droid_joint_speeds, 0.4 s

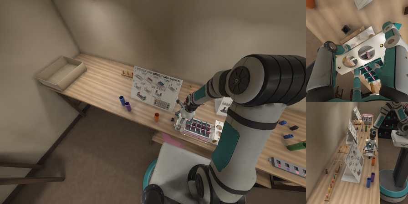R joints -19 26 130 0 23 106, 431 127 903, 1 0 -100, 6 -100 0, 56, tips 0 -40 146, 93 -30 143, 21 29 146, -20 26 146, -89 -29 145. Torso joints 742. Base. Camera 8 214 1676, 52 20 -83, 36 -93 0

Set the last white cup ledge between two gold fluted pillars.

[0.00, 0.04, -0.01, 0.00, -0.03, 0.00, 0.74, 0.000, 0.000, 0.000, 0.000, 0.000, 0.000, 0.003, 0.000, 0.002, 0.000, 0.000, 0.000, 0.000, 0.000, 0.000, 0.000, 0.000, 0.000, 0.000]
